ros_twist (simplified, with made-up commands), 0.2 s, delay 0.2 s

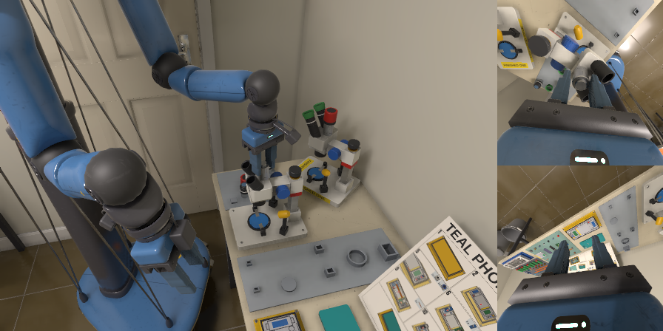R 396 -391 299, 32 0 -95, 0 100 0, 44. L 484 -29 238, 2 0 -100, -70 -71 -2, 36. Base. Camera 543 -684 801, -11 75 -65, 99 14 -1

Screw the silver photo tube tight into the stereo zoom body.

right_twist: {linear: {x: 0.000, y: 0.000, z: 0.000}, angular: {x: 0.00, y: 0.00, z: 0.00}}
right_gripper: {position: 0.044}
left_twist: {linear: {x: 0.002, y: -0.002, z: -0.002}, angular: {x: 0.00, y: 0.00, z: 0.00}}
left_gripper: {position: 0.000}
cmd_vel: {linear: {x: 0.000, y: 0.000}, angular: {z: 0.00}}
